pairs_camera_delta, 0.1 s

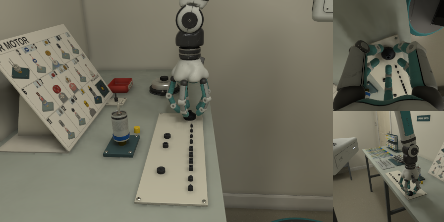R 69 -9 840, 3 92 39, 20 37 -91, 48, tips 0 -32 147, 30 -10 147, 19 26 147, -19 26 146, -31 -10 147. Camera 1212, -3 -92 -39

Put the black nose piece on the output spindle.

position x=+0 y=+14 z=+6 grip=+1 thumb thumb_x=+0 thumb_y=+0 thumb_z=+0 index index_x=+0 index_y=+0 index_z=+0 middle middle_x=+0 middle_y=+0 middle_z=+0 ring ring_x=+0 ring_y=+0 ring_z=+0 little little_x=+0 little_y=+0 little_z=+0
